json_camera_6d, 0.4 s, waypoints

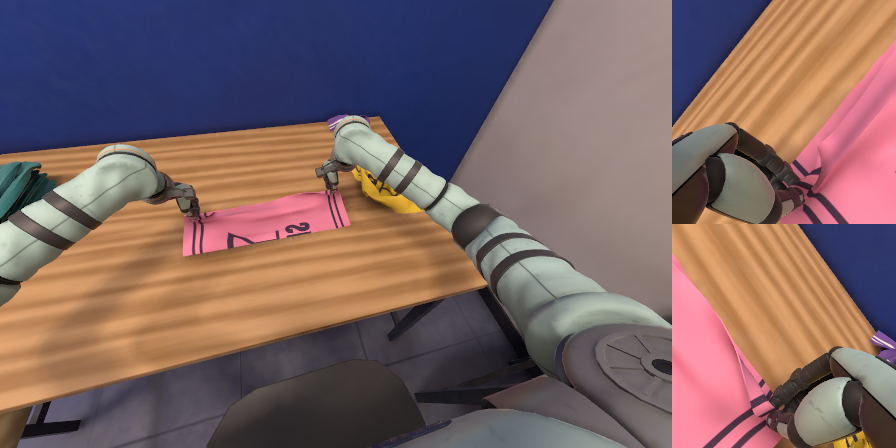R -9 -94 650, 4 72 69, -41 -62 67, 0, tips 11 38 102, 18 47 105, 3 46 104. L -351 -21 582, 0 73 68, 18 67 -72, 0, tips 14 -36 102, 17 -48 105, 3 -48 105. Base. Head -15 45. Camera 1339, 4 -60 -80
{"right": {"position": [-0.009, -0.094, 0.650], "rotation": [-0.913, 0.306, -0.269, -0.406, -0.618, 0.673], "gripper": 0.000, "thumb": [0.011, 0.038, 0.102], "index": [0.018, 0.047, 0.105], "middle": [0.003, 0.046, 0.104]}, "left": {"position": [-0.351, -0.021, 0.582], "rotation": [0.983, -0.123, 0.136, 0.183, 0.669, -0.721], "gripper": 0.000, "thumb": [0.014, -0.036, 0.102], "index": [0.017, -0.048, 0.105], "middle": [0.003, -0.048, 0.105]}, "base": [0.000, 0.000, 0.000], "head": [-0.262, 0.786]}

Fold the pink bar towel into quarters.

{"right": {"position": [-0.014, -0.092, 0.677], "rotation": [-0.920, 0.295, -0.260, -0.390, -0.608, 0.691], "gripper": 0.000, "thumb": [0.014, 0.050, 0.097], "index": [0.017, 0.035, 0.100], "middle": [0.004, 0.041, 0.102]}, "left": {"position": [-0.356, -0.019, 0.608], "rotation": [0.982, -0.125, 0.139, 0.187, 0.656, -0.731], "gripper": 0.000, "thumb": [0.015, -0.049, 0.097], "index": [0.017, -0.037, 0.101], "middle": [0.004, -0.043, 0.102]}, "base": [0.000, 0.000, 0.000], "head": [-0.260, 0.785]}
